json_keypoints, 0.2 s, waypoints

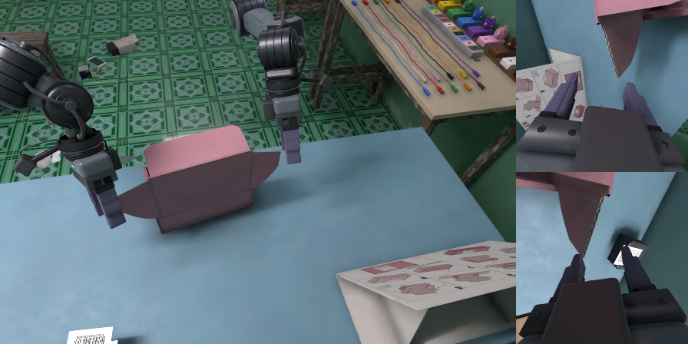R 687 -185 198, 49 1 -87, 82 35 46, 57. L 674 194 215, 49 1 -87, -83 31 -47, 70. Base. Camera 1069 -79 748, -54 27 -79, 38 92 6
{"right": {"points": [628.5, -186.1, 302.2, 655.8, -198.4, 179.8, 718.6, -171.8, 215.3]}, "left": {"points": [614.4, 192.3, 319.8, 636.3, 207.7, 194.5, 710.7, 179.8, 236.3]}, "base": [0.0, 0.0, 0.000]}

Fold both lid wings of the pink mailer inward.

{"right": {"points": [628.4, -185.7, 300.1, 656.4, -198.0, 177.8, 719.0, -171.4, 213.7]}, "left": {"points": [625.1, 191.9, 302.3, 649.3, 207.2, 177.8, 721.1, 178.0, 219.1]}, "base": [-0.2, -0.1, 0.000]}
